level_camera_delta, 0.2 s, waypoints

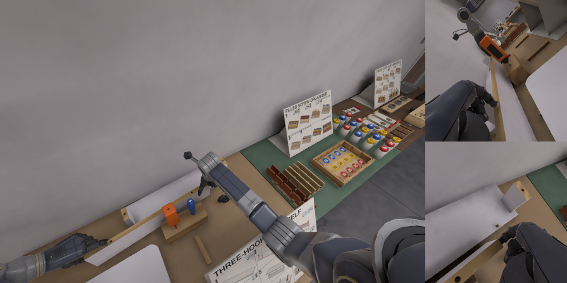R -33 716 417, -31 92 -25, 47 38 80, 47, tips 15 6 124, 15 93 125, 6 43 75, -10 40 66, -21 39 60. L -411 719 170, 21 93 31, -79 35 -50, 49, tips 15 -1 124, 15 -85 125, 6 -44 74, -10 -40 66, -21 -39 59. Base. Camera 1705, 0 71 70, 100 0 0

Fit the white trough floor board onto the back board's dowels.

R497472497500498501485t500500500i502478500m500500500r500500500l500500500 L504473502501501499484t500476499i500500500m500500500r500499500l500500500 B500500500
